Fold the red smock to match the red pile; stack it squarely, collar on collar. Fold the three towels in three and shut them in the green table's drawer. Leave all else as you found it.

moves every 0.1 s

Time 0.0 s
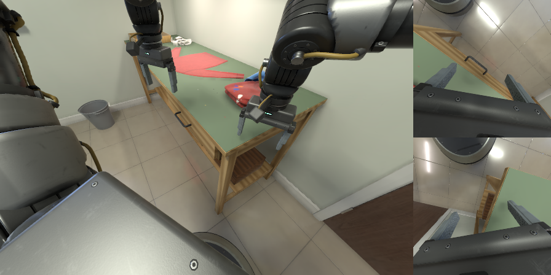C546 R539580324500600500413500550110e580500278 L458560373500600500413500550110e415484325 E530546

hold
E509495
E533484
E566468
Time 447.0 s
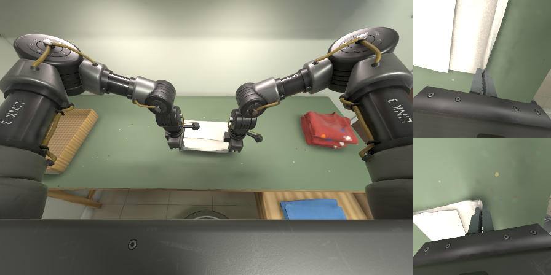C554 R526641334493600500494500400004e582538330 L471640337507600501494502400004e413540330 E500554

R502481526496501500500 L501479527497501500500e506481499
R502485530496501500500 L501483532497501500500e508485500
R502489531496501499500 L502487534497501500500e511492501
R503491532497501499500 L502491536497501500500
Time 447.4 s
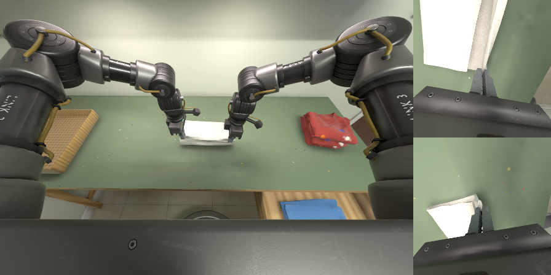C554 R527636344493600495493494400004e581534329 L471634349507600497493497400004e416536330 E500554

R503495533497501500500 L502496536497501500500
R503500533497501500500 L502501535497501501500
R502505532496501500500 L502505535497501501500
R502509530496501499500 L501509534
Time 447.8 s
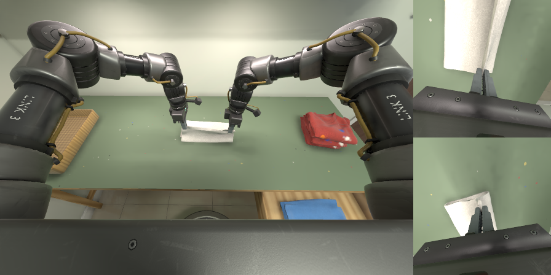C554 R528635357493599490492490401004e576536330 L472634363507599492491493401004e425537331 E500554

R502512528497501499500 L501513531498501500500
R502516524497501499500 L501517526497501500500
R501518520497501500500 L501520522497501500500
R501520515496502500500 L501522517498501500500
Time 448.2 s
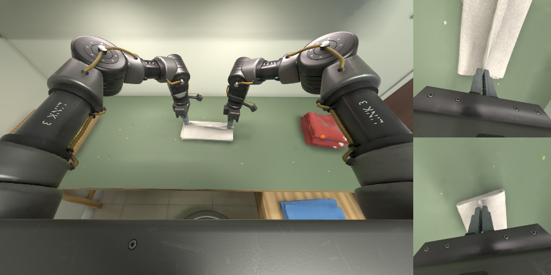C554 R528640367493599486491485402004e567543332 L473640373507599488490489401004e437545332 E500554

R501520512 L500522513498501500500
R501514506498501499500 L500515507
hold
hold
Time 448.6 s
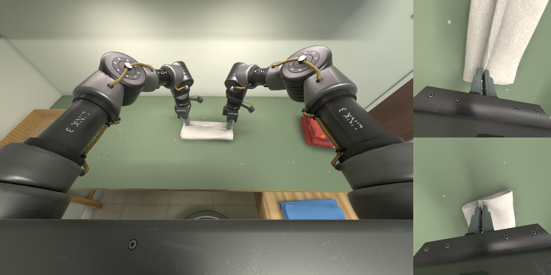C554 R528646370493598483489482402004e561548332 L473646377507599486489487401004e444551332 E500554

L499500499
hold
R500500500500500500515 L499500500500500500514
R500500502501500500508 L500500502500500500508
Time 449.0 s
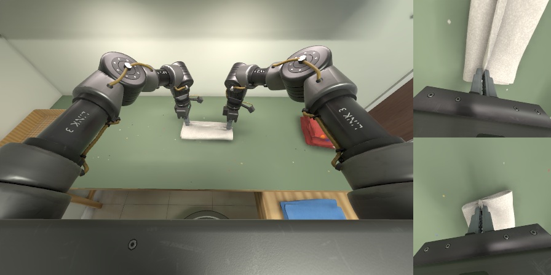C554 R528646370493598483489482402004e562548332 L473646377507599486489487401004e444551332 E500554

R501500504502500500520 L500499504501500501520
R501499505502500500500 L500499505502500501500
R500499506503500500524 L501498506503500500524
R500498508504500500500 L501498507503500500500
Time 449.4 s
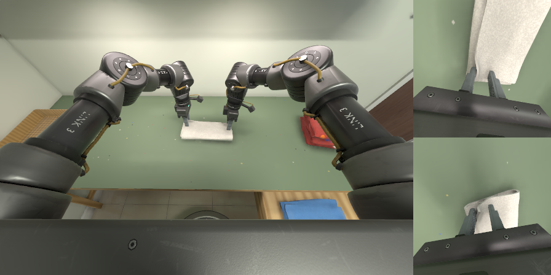C554 R529646372493599486489485402036e562548332 L473646379507599489489490401035e444551332 E500554

R500497509504500500500 L501497508503500500500
R501496511505500500500 L501496511504500500500
R501495514507499500500 L501495514507500500500
R501493515510499500500 L501493516509499500500
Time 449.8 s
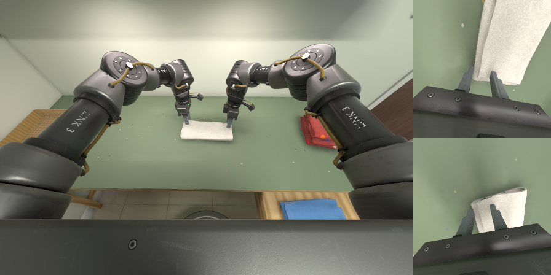C554 R529645376493599492490492401036e563547332 L473644383507600494489495401036e445551332 E500554

R501490516511499500506 L501491516510499500506
R501488514510496500500 L500487514509496500500
R501485511507492500500 L500485510507492499500
R501484507505488499500 L499484507504488499500
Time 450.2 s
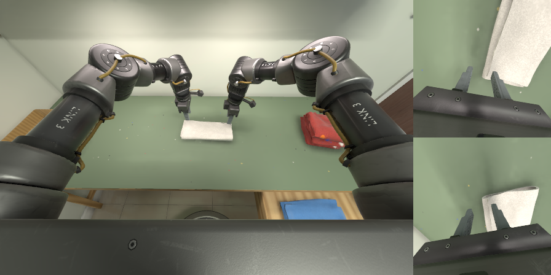C554 R529640382493600505495504400042e566543332 L473640388507600506495507400042e440547332 E500554

R500484503505487499505 L499484504503487499504
R500487500504486499500 L499487500502486499500
R500491497503485499505e508494499 L499491496500485498505
R500495495502483499500 L498495494498483497500
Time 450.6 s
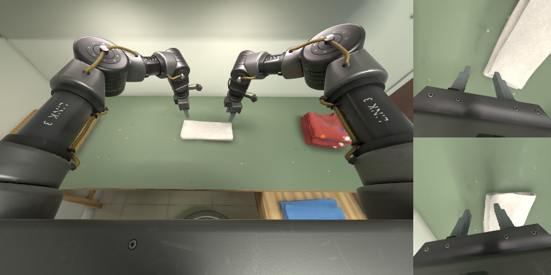C554 R529635382493599509514510401052e569538331 L473635389507599510514509401051e436544332 E500554

R500498494502483499504 L498498493497483497505
R500500493502482499500 L498500491497483498500
R500500492502482500500 L499500491498483498500
R500500492502483500500e510500499 L498500491498483498500e487506501
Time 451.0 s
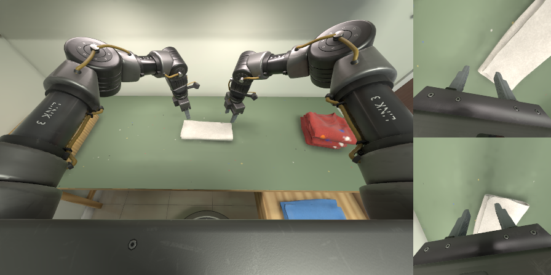C554 R529635380492599510537512408056e572536331 L472634386508599509536505407056e433544332 E500554

R500499492502483499500e510500499 L498500491498482497500
R499500493502483499500 L498500490497483497500
R499500493502483499500 L498500491497483498500
R500500493502482499500 L498500491498483498500
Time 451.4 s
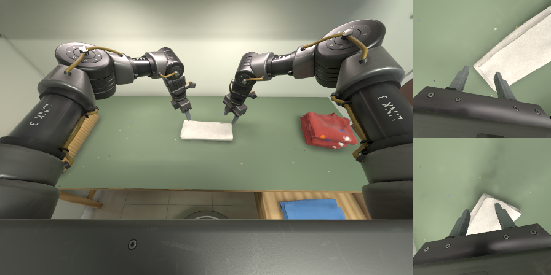C554 R529635377491599511557514419056e575536330 L472635382510599508557501418056e427546332 E500554

R500499492502483499500 L499500491498483498500
R500499492501483499500e508501499 L498500491498483497500
R499500493501483500500 L499500491497483497500
R500501493502483500500 L498500492498483497500
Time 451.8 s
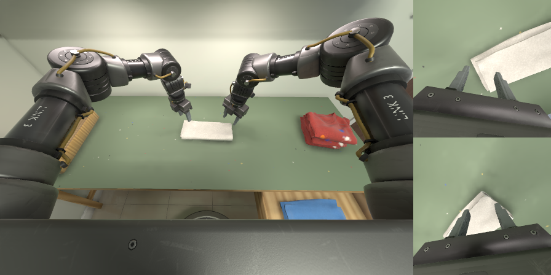C554 R529635374489599510575515435056e577536330 L471635379511599508575497434056e422548332 E500554

R500500493502482499500 L499500491497483498500
R500499492502482499500 L498500491498482498500
R499499493502483499500 L499499491498483497500
R500500492502483499500 L498500491498483497500
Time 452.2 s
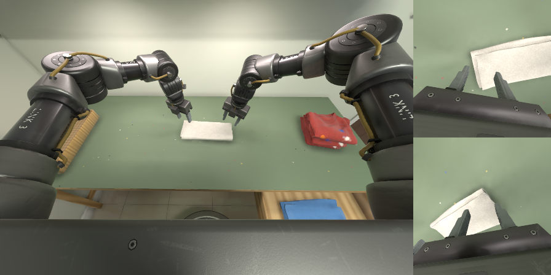C554 R529634371488599511588516455056e579534330 L470635376513599508588492453056e418550331 E500554

R500500493502483499500 L498500492497483497500
R500500493502482500500e507501499 L498500491497483498500
R500499493502483500500e508503499 L498499491498483498500
R500500492502483499500 L499500491498483498500e491498498
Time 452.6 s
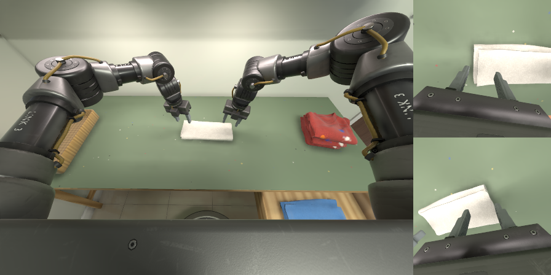C554 R529634369486599510596516478056e581534329 L470634372514599507596488475056e414552330 E500554

R500500492502483499500 L499500491498483497500e490494498
R499500494501486499500 L498499493498487498500e493495499
hold
hold
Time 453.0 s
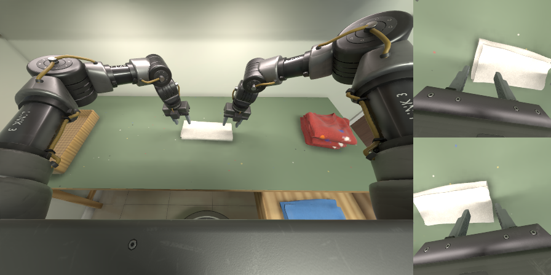C554 R529635366486599509599515495056e582533329 L469635370516598508599485492056e411551330 E500554

hold
R500499500 L500500500500500500500
hold
R500498499
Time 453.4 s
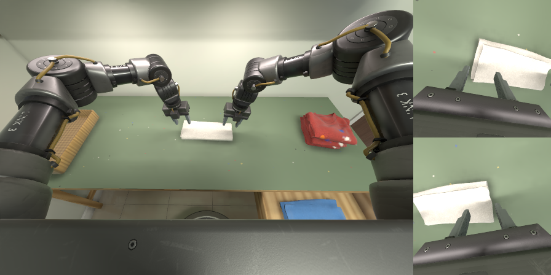C554 R529635366486599509599515495056e581533329 L469635370516598508599485492056e411551330 E500554

hold
hold
hold
R499510498500501500500 L500510501500501500500
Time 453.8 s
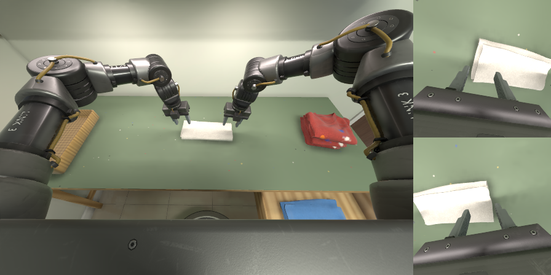C554 R529635366486599509599515495056e582532329 L469635370516598508599485492056e411551330 E500554

R497520497500502500500 L500520501500502501500
R496527496500503499500 L500528502500502501500
R496526498500503499500 L500526503500502501500
R498522498 L499522501500502500500
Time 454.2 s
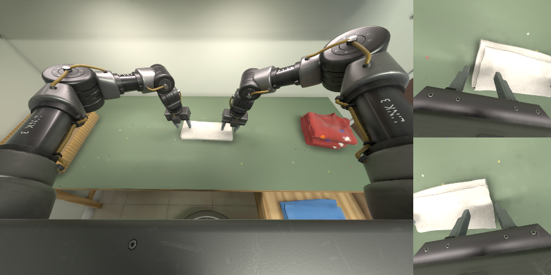C554 R528644365487599509599514491056e579539330 L469645370514599507599486490056e413556330 E500554

R499517498 L499516500
R500513499 L500513499
R500511500e500511501 L500511500
R500508500e503509500 L500507500
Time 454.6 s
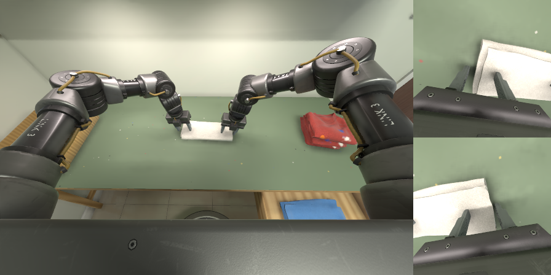C554 R528650365487599510599514491056e579544331 L469650371515599507598486489056e414560330 E500554

hold
hold
L500502500
hold
R500501500500500500493 L501502500500500500493
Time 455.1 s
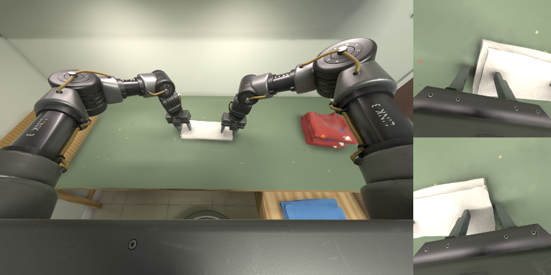C554 R527649365487599510599514491056e579544331 L469649371515599507598486489056e413560330 E500554

R498501500500500501500 L503502500500500499500
R497501501500500502490 L504502500500500498486
R496501501500500503500 L504501500499500498500
R497500501500500503494 L503501500499500497493
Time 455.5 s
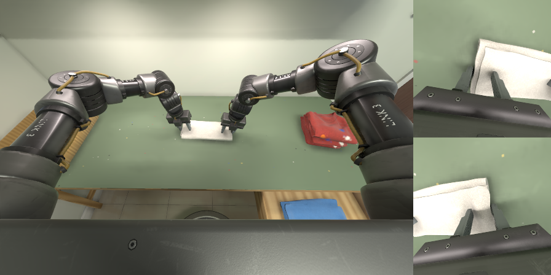C554 R526649365484598510598517491037e580545331 L471649371518598507598483489037e413560330 E500554

R495500501501499503500 L504502500500500496500
R496501501501499504493 L503502499500500496494
R495501501501499505500 L504501499500501495500
R496501501500500506493 L504502499499501494492
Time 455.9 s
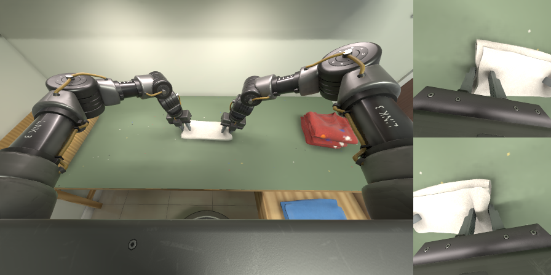C554 R524649365478597511597523493024e583546330 L472649370524597507597477488025e411561329 E500554

R495500501500500507500 L505501499499501493500
R496501501501500508493 L505501499499500493492
R496500501501499508500 L506501499499501493500
R497500501501499506491 L505502499499501494491
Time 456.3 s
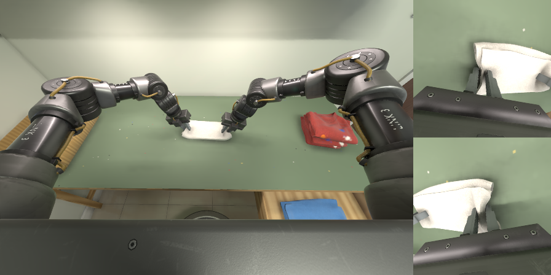C554 R523648365468594511594532494013e588548329 L473648370533594505594468488012e407563328 E500554

R497500500500500503491 L504501500499500496491
R498500500500500501494 L502502500500500498495
R499501501500500500494 L502503500500500499495
R500501501500500500495
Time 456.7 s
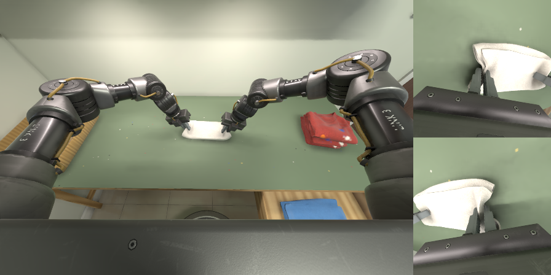C554 R522648366467594512594534494010e589549329 L474648370535593505593466488007e406564328 E500554

R500502501500500500495
R500501501500500500495
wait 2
R499484501 L502486501
R499469501 L502471500
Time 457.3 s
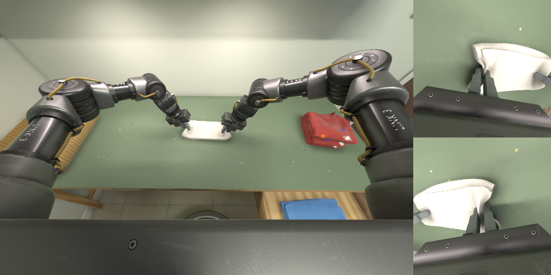C554 R522647365467594512594534494010e590548329 L474646370535593505593466488006e406563328 E500554

R499471501 L501473500
L500487499
R499497499
L500500501
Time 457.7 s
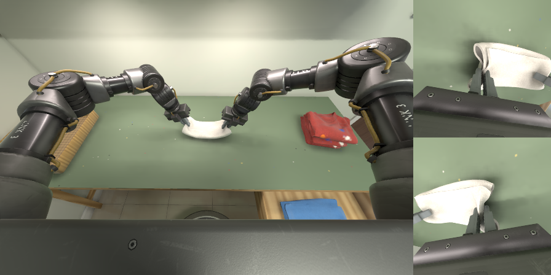C554 R522639365467594512594534494010e591543328 L474639370535594505593466488006e405559328 E500554

hold
R500500500
L500499499
L501499499
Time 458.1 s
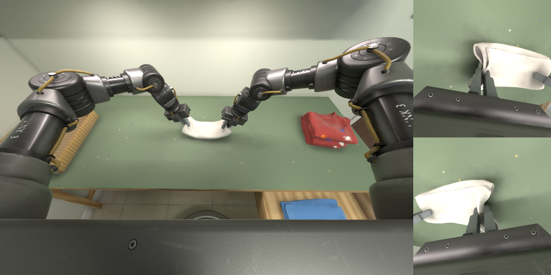C554 R522639365467594512594534494010e590542328 L474639370535594505593466488006e405559328 E500554

R501500500
hold
hold
hold
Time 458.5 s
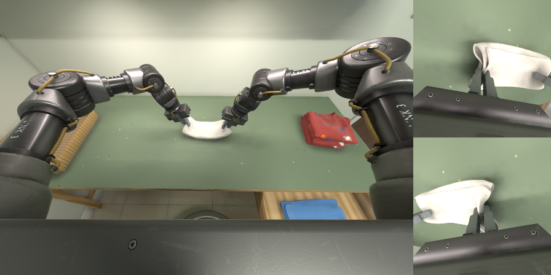C554 R522639365467594512594534494010e591542328 L475639370535594505593466488006e405559328 E500554

R502496500500498500500 L501495497500498500500
R503492499500496500500 L502491494500497500500
R505489499500495500500 L502488491500496500500
R505488498500495500500 L502489490500495500500
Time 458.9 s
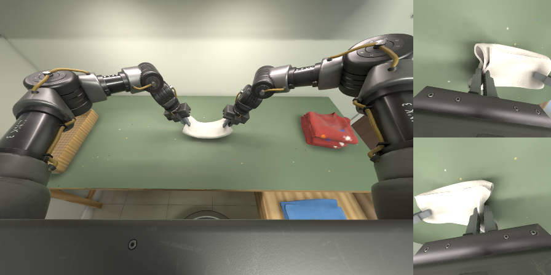C554 R523636365466594510594534498010e592541328 L475636367535594507594466492006e403558327 E500554

R505488499500495500500 L502488491500495500500
R504488499500495500500 L503489491500495500500
R504489500500495500500 L503489490500495500500
R504489500500494500500e499489499 L504490488499495500500
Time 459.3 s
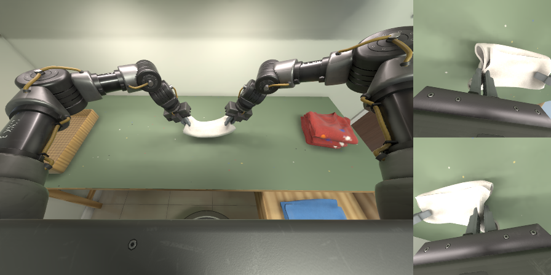C554 R525632365465594508594534504010e593537326 L476632364534594509594466498006e401556326 E500554

R505491501500491500500 L505491487499492500500
R504492502500489500500 L507493485499489500500
R505495502500487499500 L508495483500487500500
R504495502500487499500 L509495482500487500500
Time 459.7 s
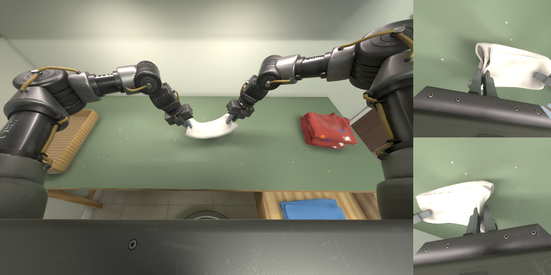C554 R527630366465594503592534517010e593535326 L479630358533594514593466512006e400556326 E500554

R504495502500487500500 L508495481500487500500
R504495502500487500500 L508495481500487500500e505496502
R505495502500486500500 L509495481500487500500
R505496502500487500500 L510496482499488500500
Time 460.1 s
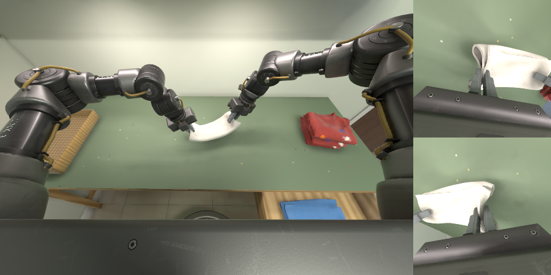C554 R528628366465594496588534533010e591533327 L482628350530593519590466528006e402555327 E500554

R505497501500488500500 L511497483499489500500
R505498500501490500500 L512498484500490501500
R505498498501491500500e500502500 L513499484500491501500e519490506
R505499498500491500500e501503500 L513499484500491500500e519484506
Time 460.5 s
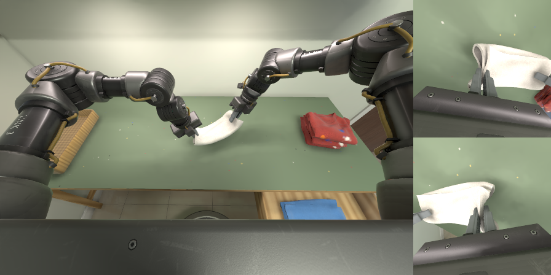C554 R530627366466594492583534545009e590532327 L487627344527594523585466539006e408554329 E500554

R505499497500491500500e498502501 L513499485500491500500e521485505
R505499498500490500500 L513499485500491500500e524486506
R505499498500490500500 L513499485499491500500e526484505
R505500498500491500500e498501501 L513499486499491500500e526484503
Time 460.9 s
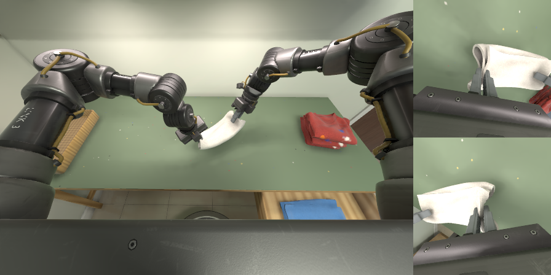C554 R532627366467594488576534555009e590532327 L492627339524594526580466549006e417548331 E500554

R505500498500491500500e499503501 L514499485500491500500e528483502
R505499498500491500500e499503501 L513499485500491500500e530482502
R505499498500491500500 L513499485500491500500e531484501
R504499497500491500500 L513499485500491500500
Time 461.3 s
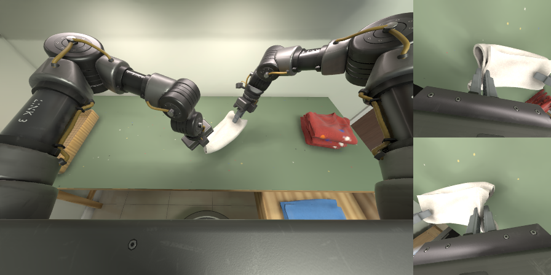C554 R534627365468593484570535563009e589533327 L497627333521593529573466559006e428541332 E500554

R505499497501491500500 L513499485500491500500e533487499
R504498498501491500500 L512499487500492500500e533483497
R503499499 L508499491500495500500e523486497
R502500499500497500500
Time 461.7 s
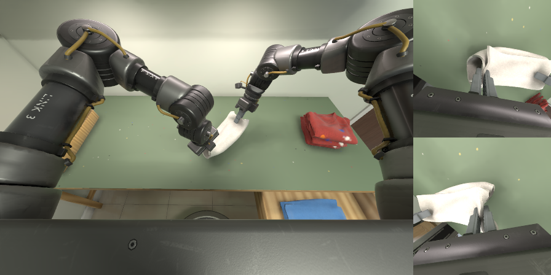C554 R535626364470594482564534569009e588532327 L501627329518593531568465565006e439536331 E500554

R500500500 L500500499499499500500
hold
hold
hold
